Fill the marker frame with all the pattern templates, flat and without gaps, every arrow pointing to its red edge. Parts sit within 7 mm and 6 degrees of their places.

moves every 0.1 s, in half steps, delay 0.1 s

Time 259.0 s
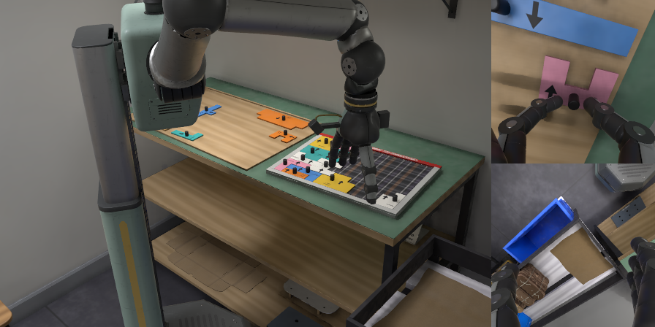C529 R549636475501600500480500598126t500425645i523574647m500574647r477574647e478544456 L408710789500600500417500556022t500521644i523397629m500481646r477398629e408600722

Lt500496500m500504500
Lt500496500m500504500
Lm500504500
Lt500496500m500504500
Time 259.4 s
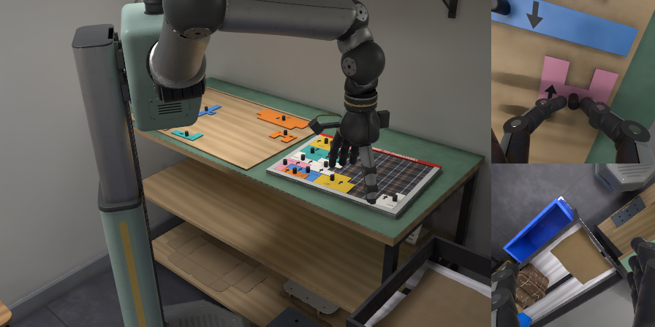C529 R549636475501600500480500598126t500425645i523574647m500574647r477574647e478544456 L408710789500600500417500556013t500516644i523397629m500486646r477398629e408600722

Lt500499500m500504500
Lt500493497i500502502m500511495r500502502
Lt500485493i500506505m500523488r500505504
Lt500479489m500532481r500506505
L499496499i500506505m500530482r500506505
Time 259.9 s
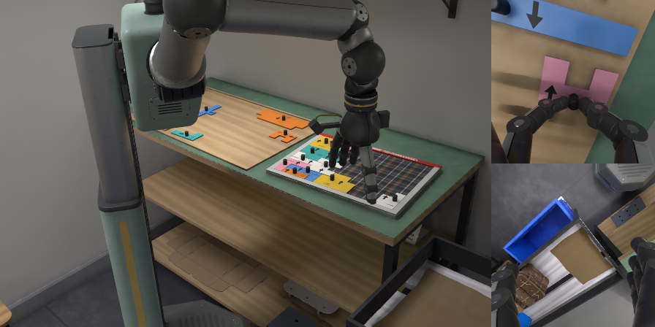C529 R549636475501600500480500598126t500425645i523574647m500574647r477574647e478544456 L408710789500600500417500556008t500514644i523400632m500489646r477400631e408600722

L499490499t500479490i500506505m500531482r500506505
L499480499i500506505r500507505
L497468497i500507505r500507505
L497458497i500507504r500507504
